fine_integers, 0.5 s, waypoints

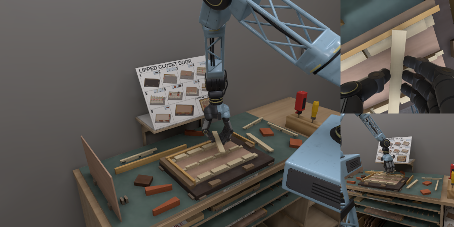R 625 -160 977, -5 -5 -100, -69 -72 7, 19, tips 0 -24 176, 30 19 178, 0 18 178, -30 17 178. Base. Camera -25 807 1610, 64 -65 -40, -72 -69 -5
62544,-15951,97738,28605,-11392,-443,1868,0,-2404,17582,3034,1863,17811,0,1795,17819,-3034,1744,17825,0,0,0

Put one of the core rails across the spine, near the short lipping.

64582,-2235,96285,30275,-5671,-244,416,0,-844,17061,3034,1152,17596,0,941,17549,-3034,886,17546,5,-1,2
